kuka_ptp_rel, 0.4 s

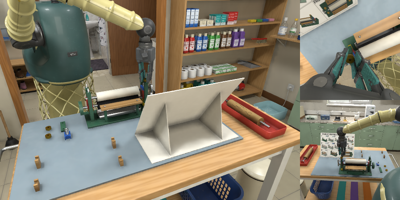R joints 123 5 56 90 -53 -64 125, 721 158 1064, 0 0 -100, -86 -52 0, 21. Torso joints 665. Base. Camera 1475 -445 1439, -68 57 -46, 64 77 0

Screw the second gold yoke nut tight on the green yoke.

PTP_REL {A1 0.06, A2 -0.09, A3 -0.07, A4 -0.02, A5 0.09, A6 0.04, A7 -0.01}
GRIP(10.4)
